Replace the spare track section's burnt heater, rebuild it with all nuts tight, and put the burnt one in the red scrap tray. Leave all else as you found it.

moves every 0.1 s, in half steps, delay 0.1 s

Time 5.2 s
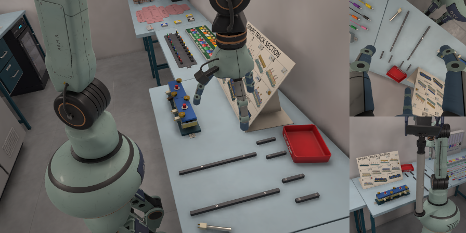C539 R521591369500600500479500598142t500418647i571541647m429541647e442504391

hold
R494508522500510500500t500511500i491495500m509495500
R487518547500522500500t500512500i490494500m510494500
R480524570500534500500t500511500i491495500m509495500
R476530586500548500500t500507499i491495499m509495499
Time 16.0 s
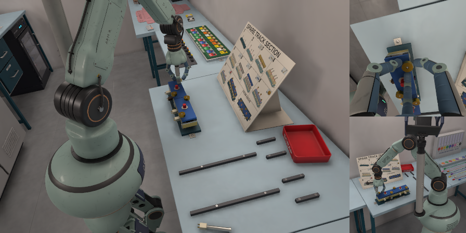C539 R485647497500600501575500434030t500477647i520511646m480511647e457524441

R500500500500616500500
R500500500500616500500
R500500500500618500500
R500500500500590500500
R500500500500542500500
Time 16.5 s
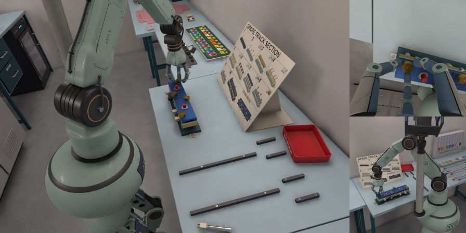C539 R485647497500600500482500402030t500477647i520511646m480511647e457524441

hold
hold
Rt500506499i496498500m505497499
R500500500500496500500
R500500500500494500500t500505500i496498500m505498500
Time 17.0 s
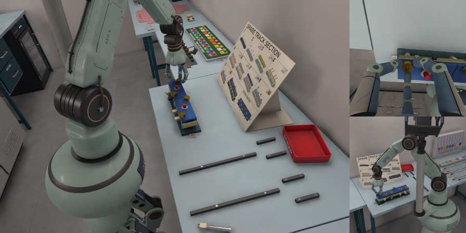C539 R485647497500600500478500402024t500480647i517510647m482510647e457524441

R500500500500488500500t500499500i496498500m500501500
R501500497500472500500i496498500
R501500497500452500500t500505498i496498498m506497497
R500500500500422500500t500511496i492495495m512493494
R499500503500400500500t500513495i490493494m514492494
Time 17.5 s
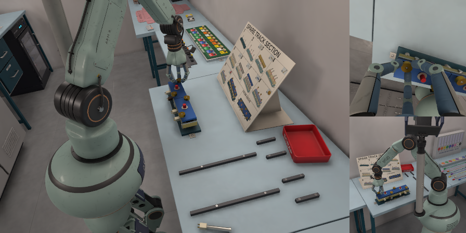C539 R485647497500600500517500401020t500481647i514509646m484509646e457524441

R500500500500388500500t500514494i489491493m514491493
R500500500500388500500t500514494i487489492m515490492
R499500498500388500500t500516492i485488490m516488490
R499498498500388500500t500517492i483487489m518487489
R499498498500388500500m517487489
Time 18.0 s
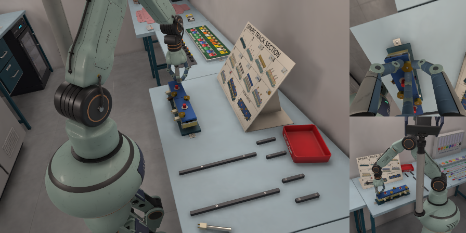C539 R485647497500600501595500467018t500482647i514509646m486509646e457524441

R499500498500388500500
R499498498500388500500
R499498498500386500500
R501500497500386500500t500517491i483486488
R501498497500388500500
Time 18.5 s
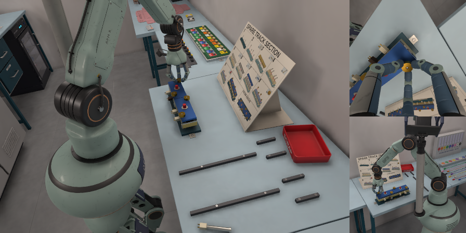C539 R485647497500600501574500567018t500482647i514509646m486509646e457525441

R501498497498386501500
R501498497498386501500t500517492m516486490
R501498497500386500500
R501498497500386500500
R503498497500388500500i484485488m515485489
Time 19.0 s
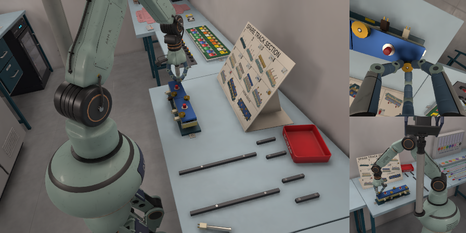C539 R485647497500600500475500597018t500482646i514509646m486510646e457525442

R503498497500388500500
R503498497500388500500
R504498498500386500500
R504498498500386500500
R504498498500386500500
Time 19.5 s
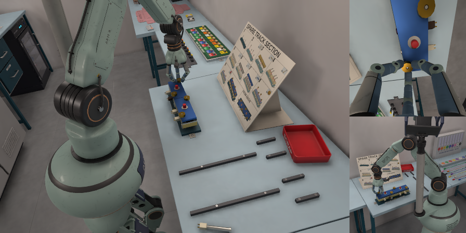C539 R485647497500600499403500524018t500482646i514509646m486510646e457525442

R504498498500386500500
R504498498500388500500
R504498500500386500500
R503498501502392499500i486485490
R503498501502434499500
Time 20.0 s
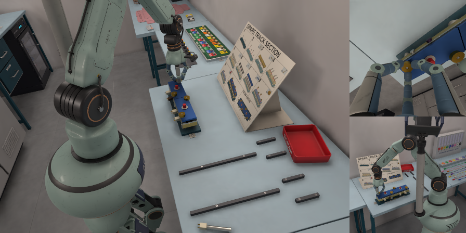C539 R485647496501600500431500427018t500482647i513509646m485509646e457524441

hold
hold
hold
R503498501500514500500t500509496i492492495m508492495
R503498501500534500500t500501500i499500500m501500500
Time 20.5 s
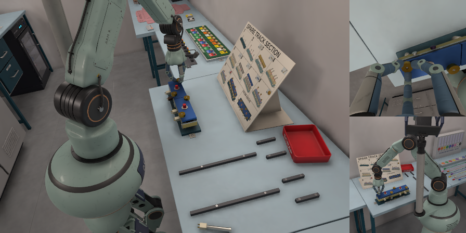C539 R485647496501600500436500423019t500482647i514508646m485509646e457524441

R503500501500568500500t500498500i502501500m498501500
R503500501500600500500t500496500i503502500m496501500
R501500502500614500500i503501499
R500500500500616500500
R500500500500616500500
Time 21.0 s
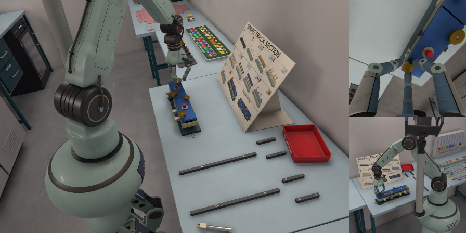C539 R485647497500600500400500502027t500477647i517511646m481511647e457525441

R500500500500616500500
R500500500498616501500
R500500500498614501500i502501501
R501500502500616500500
R501500502500616500500
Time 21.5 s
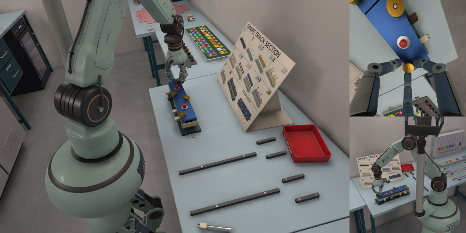C539 R485647497499600500456500590029t500477647i519511646m481511647e457525442

R500500500500614500500m499500500
R500500500500616500500
R500500500500616500500
R500500500500616500500
R500500500500618500500
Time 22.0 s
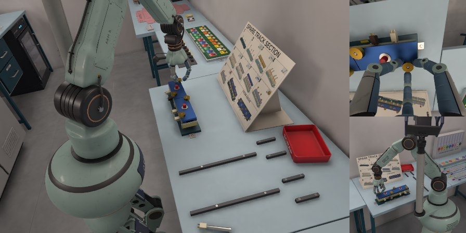C539 R485647497499600500560500580029t500477647i519512646m480511647e457525441

R500500500500616500500i501500500
R500500500500614500500
R500498500500616500500
R499498498500616500500
R497500499500616500500
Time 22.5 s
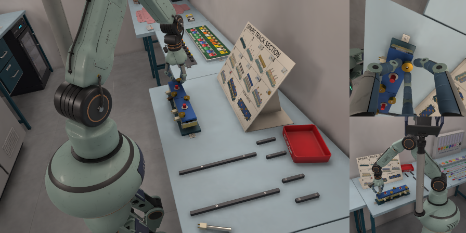C539 R485647497500600501598500482030t500477647i520512646m480511647e457524441

R498500501500616500500
R501500502500616500500
R500500500500616500500
R500500500500616500500
R500500500500618500500
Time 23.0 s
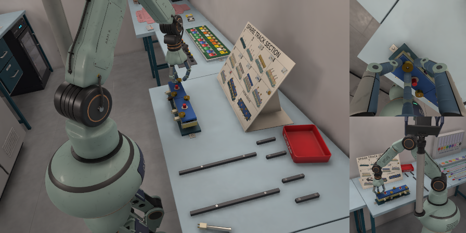C539 R485647497501600501528500404030t500477647i520512646m480511647e457524441

R500500500500608500500
R500500500500566500500
hold
R500500500498504501500
hold
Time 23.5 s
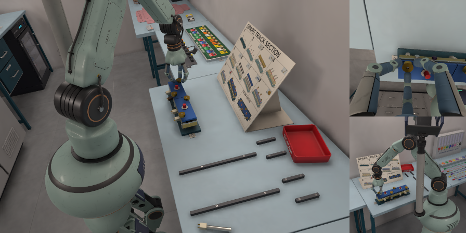C539 R485647497500600500476500403030t500477647i520512646m480511647e457524441

hold
R500500500502498499500t500506500i496498500m504498500
R500500500502496499500
R500500500500494500500t500506500i496498500m504498500
R500500500498488501500t500501499i496497500m501500500
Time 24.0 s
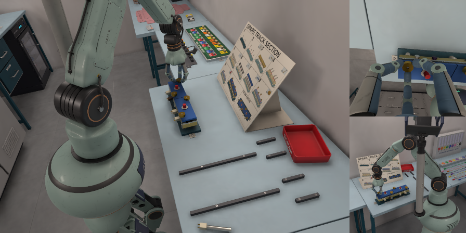C539 R485647497501600500479500402023t500482647i517510647m482510647e457524441

R500500500500472500500i498499500
R500500500500452500500t500508496i493496496m509495496
R500500500500422500500t500513494i488492492m515492492
R500500500500398500500t500514494i487490492m515491492
R500500500500388500500i487489492m515491492
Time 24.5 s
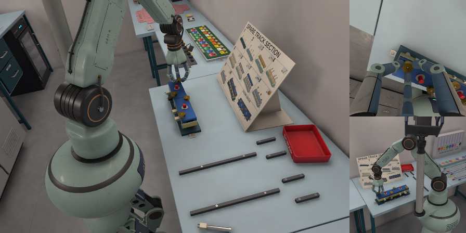C539 R485647497500600500536500407019t500483646i514510646m484509646e457524441

R500500500500388500500t500515494i486488491m516490491
R500498500500388500500t500516492i484487489m518489489
R500498500500384500500t500517492i483486489m519488489
R502500499501384502500
R502500499501388502500
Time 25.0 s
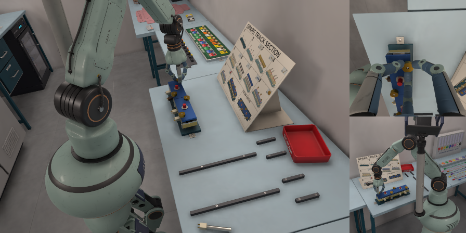C539 R485647497500600500599500488019t500483647i514510646m485509646e457524441

R500498500500386500500
R500498500500386500500
R500500500500386500500
R500500500502386499500
R500498500500384500500
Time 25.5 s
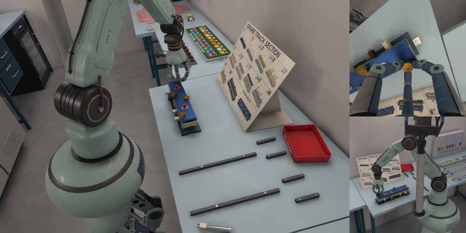C539 R485647497500600500557500582019t500483647i514510646m485509646e457524441

R500498500500386500500
R500500500500386500500
R500500500500386500500
R500498500500386500500i484485489m518487489
R500498500500388500500
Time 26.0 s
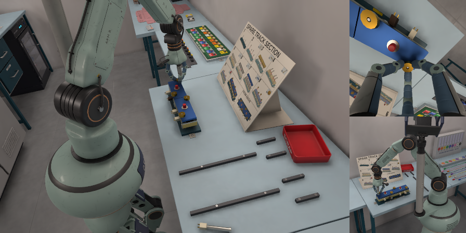C539 R485647497500600499455500589019t500483647i515510646m485509646e457525441

R500500500500386500500
R500500500500386500500
R500498500500386500500
R500498500500388500500
R500500500501386502500
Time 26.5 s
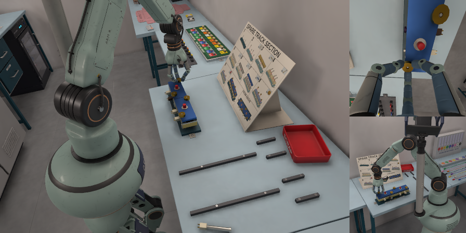C539 R485647497501600499400501502019t500483647i515509646m485509646e457524442

R500498500501388502500
R502498499500386500500
R500500500500394500500
R500498500500436500500
R502498499500476500500m517486489
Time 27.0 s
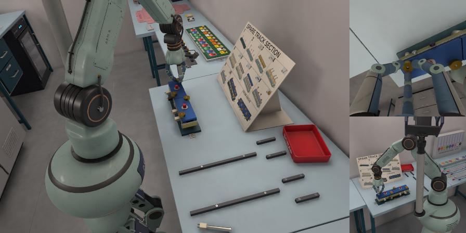C539 R485647497500600500438500422019t500483647i515509646m485509646e457524441

Rt500515493i487486491m514488491
Rt500516492i485485489m516487489
R500500500500502500500t500513494i487489492m513490492
R501500502500514500500t500505498i496496498m505496498
R501500502500532500500t500499500i501501500m499501500
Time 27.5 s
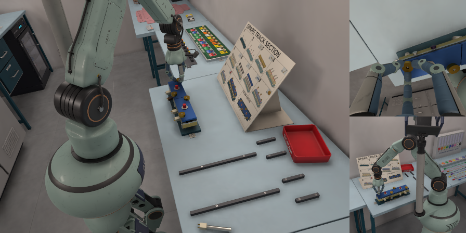C539 R485647497500600500436500423020t500483647i515509646m485510646e457524441

R500500500500566500500t500497500i502502500m497501500
R500500500500600500500t500495500i503502500m496501500
R502500499500614500500
R500500500498614501500i502501500
R500500500498616501500i501500500
